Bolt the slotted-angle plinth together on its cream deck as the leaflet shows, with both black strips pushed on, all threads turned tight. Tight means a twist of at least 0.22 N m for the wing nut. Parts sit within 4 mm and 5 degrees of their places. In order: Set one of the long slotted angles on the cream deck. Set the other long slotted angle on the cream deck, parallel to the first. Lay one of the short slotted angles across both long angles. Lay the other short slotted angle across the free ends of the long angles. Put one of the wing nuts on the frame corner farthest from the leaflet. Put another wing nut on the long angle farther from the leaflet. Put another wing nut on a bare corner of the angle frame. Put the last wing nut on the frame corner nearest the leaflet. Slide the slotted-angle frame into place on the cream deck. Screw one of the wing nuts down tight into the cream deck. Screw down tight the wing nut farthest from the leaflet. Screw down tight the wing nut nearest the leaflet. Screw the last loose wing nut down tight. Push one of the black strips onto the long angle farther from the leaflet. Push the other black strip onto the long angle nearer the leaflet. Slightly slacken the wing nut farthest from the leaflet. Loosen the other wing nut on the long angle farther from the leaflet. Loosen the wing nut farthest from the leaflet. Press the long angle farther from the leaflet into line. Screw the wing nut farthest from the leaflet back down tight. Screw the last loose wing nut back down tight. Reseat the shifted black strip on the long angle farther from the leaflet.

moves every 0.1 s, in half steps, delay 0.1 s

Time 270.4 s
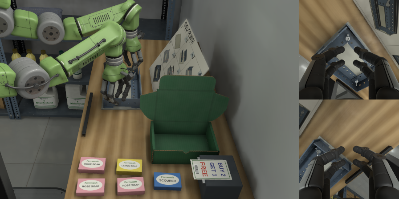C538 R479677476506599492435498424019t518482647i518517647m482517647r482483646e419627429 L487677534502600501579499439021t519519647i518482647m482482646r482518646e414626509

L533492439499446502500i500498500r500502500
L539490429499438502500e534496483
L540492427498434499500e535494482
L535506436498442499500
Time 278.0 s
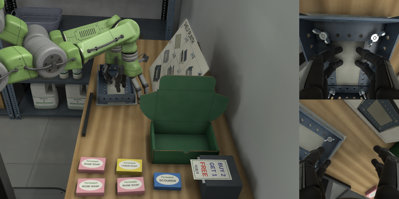C538 R492679488507600495571491430114t518435647i518565647m482565646r482447649e431615440 L472694534500600500599500514030t518523647i518477646m482477646r482523646e401637505

Rr500517500
Rr500517499
Rr500517498
Rr500516497
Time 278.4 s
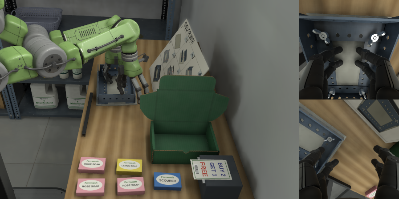C538 R492679488507600495571491430114t518435647i518565647m482565646r482467649e431615440 L472694534500600500599500514030t518523647i518477646m482477646r482523646e401637505

Rr500516496 Li500500502r500502502
Rr500516495
Rr500515494
Rr500515494 Li500500501m500498502r500503501
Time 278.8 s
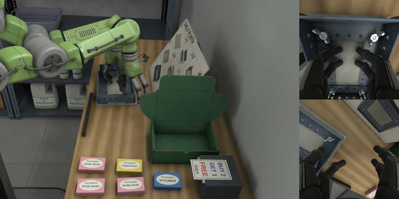C538 R492679488507600495571491430114t518435647i518565647m482565646r482486644e431615440 L472694534500600501599499514030t518523647i518477647m482477647r482522647e401637505

Rr500514493
R500508500r500514492
R498520499r500513491
R497534498500500503500r500512491 Lm500497502
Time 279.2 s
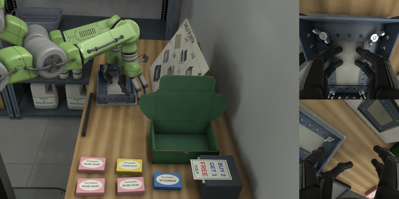C538 R492680488507600495571491430114t518435647i518565647m482565646r482503635e431616440 L472694534500600500599499514030t518523647i518477647m482477647r482522647e401637505

R498542499r500512490 Lr500503501
R500542500r500511490 Li500499501
R502536501r500509490 Lr500504501
R504524511r500506492
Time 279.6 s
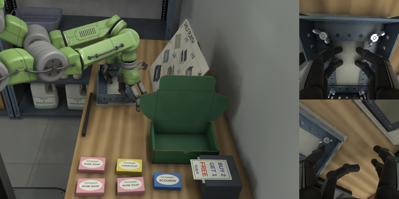C538 R491688488506600495571492430114t518435647i518565647m482565646r482517623e431619439 L472694534500600500599500514030t518523647i518477647m482477647r482522647e401637505

R510510526r500504493
R523502532r500502494
R538502526r500501494
R549500509r500501495 Lm500496502
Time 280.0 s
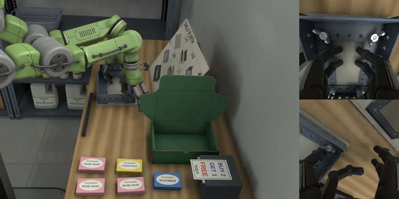C538 R494690492506600494571492430114t518435647i518565647m482565646r482522614e434617443 L472694534500600500599499514030t518523647i518477647m482478647r482523647e401637505

R548500487r500500495
R532502469r500500495
R507502462r500500495
R482502465r500500495
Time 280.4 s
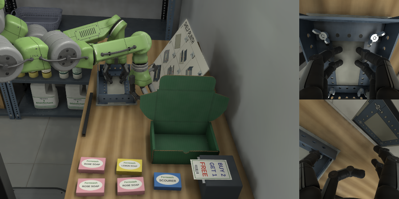C538 R501690489506600495571492430118t518431646i518565647m482565646r482523608e440613445 L472694534500600500599500514030t518523647i518477646m482477647r482522647e401637505

R462502474r500500495 Lr500505501
R452502493r500500495
R453504514r500499495
R469502532r500499495
